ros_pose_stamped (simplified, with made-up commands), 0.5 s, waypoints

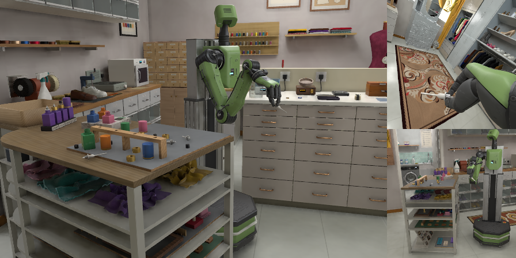R 544 -215 1010, 25 -1 -97, 94 -26 24, 0, tips 15 36 124, 17 58 125, 6 45 63, -11 41 59. Base. Camera 1354 -1533 1260, -70 68 -24, 70 71 -2
pose: {position: {x: 0.5442, y: -0.2149, z: 1.0105}, orientation: {x: 0.786, y: 0.605, z: 0.096, w: 0.078}}
gripper: {position: 0.0004}
thumb: {thumb_x: 0.0152, thumb_y: 0.0361, thumb_z: 0.1239}
index: {index_x: 0.0166, index_y: 0.0582, index_z: 0.1252}
middle: {middle_x: 0.0064, middle_y: 0.0449, middle_z: 0.0630}
ring: {ring_x: -0.0107, ring_y: 0.0406, ring_z: 0.0594}
base: {forward: 0.0000, left: 0.0000, turn_left: 0.000}

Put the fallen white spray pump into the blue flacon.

pose: {position: {x: 0.5440, y: -0.2151, z: 1.0107}, orientation: {x: 0.786, y: 0.606, z: 0.097, w: 0.078}}
gripper: {position: 0.0000}
thumb: {thumb_x: 0.0162, thumb_y: 0.0458, thumb_z: 0.1209}
index: {index_x: 0.0178, index_y: 0.0486, index_z: 0.1221}
middle: {middle_x: 0.0064, middle_y: 0.0449, middle_z: 0.0629}
ring: {ring_x: -0.0107, ring_y: 0.0406, ring_z: 0.0595}
base: {forward: 0.0002, left: 0.0000, turn_left: -0.323}
